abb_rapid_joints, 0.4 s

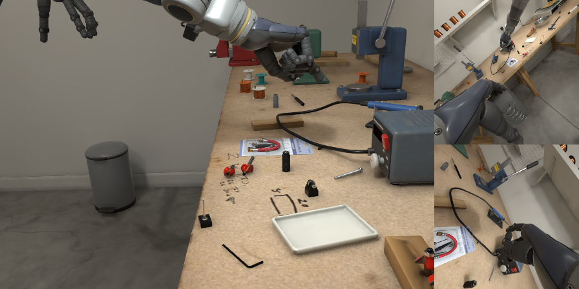R joints 24 103 141 46 -82 -26 -94, 653 -620 128, 19 -37 -91, 96 -12 24, 0, tips 33 78 95, 29 110 121, 5 40 64, -10 37 59, -22 37 55. L joints -5 61 -29 88 47 -98 -2, 485 -80 221, -3 -9 -100, -52 86 -6, 96, tips 15 12 123, 21 -106 124, 4 -106 125, -13 -107 122, -28 -104 102. Torso joints 627. Camera 106 -1069 298, 59 73 -35, 76 -65 -7
T_ROB_R: MoveAbsJ [24.2,102.6,141.0,45.9,-81.6,-26.4,-94.2], vmax, fine, tool0;
T_ROB_R: g_MoveTo 0.0;
T_ROB_R: Set_thumb [33.0,78.2,94.6];
T_ROB_R: Set_index [28.6,110.0,121.3];
T_ROB_R: Set_middle [5.1,40.1,63.8];
T_ROB_R: Set_ring [-9.9,37.3,58.5];
T_ROB_R: Set_little [-22.0,37.2,54.8];
T_ROB_L: MoveAbsJ [-5.0,60.8,-28.6,88.1,47.1,-98.4,-2.5], vmax, fine, tool0;
T_ROB_L: g_MoveTo 96.0;
T_ROB_L: Set_thumb [15.0,12.0,123.1];
T_ROB_L: Set_index [21.1,-105.6,124.2];
T_ROB_L: Set_middle [4.0,-106.2,125.3];
T_ROB_L: Set_ring [-12.6,-106.9,121.5];
T_ROB_L: Set_little [-28.2,-104.4,102.2];
Set_torso [626.6];

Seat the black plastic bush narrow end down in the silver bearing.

T_ROB_R: MoveAbsJ [24.0,103.3,140.6,46.2,-82.3,-26.8,-93.4], vmax, fine, tool0;
T_ROB_R: Set_thumb [32.8,78.8,94.4];
T_ROB_R: Set_index [28.6,110.0,121.2];
T_ROB_R: Set_middle [5.1,40.1,63.7];
T_ROB_R: Set_ring [-9.9,37.3,58.4];
T_ROB_R: Set_little [-21.9,37.2,54.9];
T_ROB_L: MoveAbsJ [-5.1,61.7,-28.5,87.8,47.5,-98.8,-2.2], vmax, fine, tool0;
Set_torso [584.9];
